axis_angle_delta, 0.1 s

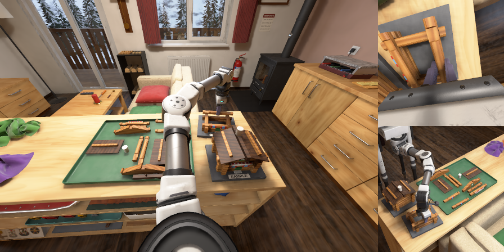R 875 -187 81, 0 1 -100, 99 -12 0, 19. Base. Camera 254 -1 530, 74 -1 -67, -2 -100 0

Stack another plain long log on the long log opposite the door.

position: -0.1 0.0 -1.0; rotation: 0.04 0.05 1.00 0.5; gripper: 1.1
base: 0.0 0.0 0.0
